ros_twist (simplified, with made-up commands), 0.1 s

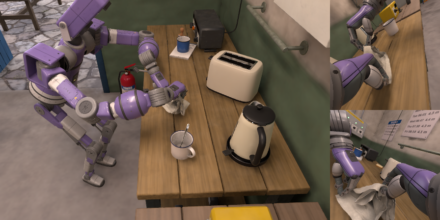R 655 -27 962, 4 49 -87, 37 80 47, 0, tips 17 43 122, 21 59 125, 4 57 124, -12 53 122. L 548 24 883, 5 -3 -100, -86 50 -6, 0, tips 15 -42 122, 18 -52 123, 7 -45 62, -10 -43 56. Camera 905 -933 1691, -25 71 -66, 95 32 -2

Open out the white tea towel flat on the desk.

right_twist: {linear: {x: 0.000, y: 0.000, z: 0.000}, angular: {x: 0.00, y: 0.00, z: 0.00}}
right_gripper: {position: 0.000}
right_thumb: {thumb_x: 0.000, thumb_y: 0.000, thumb_z: 0.000}
right_index: {index_x: 0.000, index_y: 0.000, index_z: 0.000}
right_middle: {middle_x: 0.000, middle_y: 0.000, middle_z: 0.000}
right_ring: {ring_x: 0.000, ring_y: 0.000, ring_z: 0.000}
left_twist: {linear: {x: -0.001, y: 0.002, z: 0.011}, angular: {x: 0.00, y: 0.00, z: 0.00}}
left_gripper: {position: 0.000}
left_thumb: {thumb_x: -0.008, thumb_y: 0.074, thumb_z: 0.036}
left_index: {index_x: -0.018, index_y: -0.075, index_z: 0.040}
left_middle: {middle_x: 0.000, middle_y: 0.005, middle_z: 0.060}
left_ring: {ring_x: 0.000, ring_y: 0.015, ring_z: 0.055}
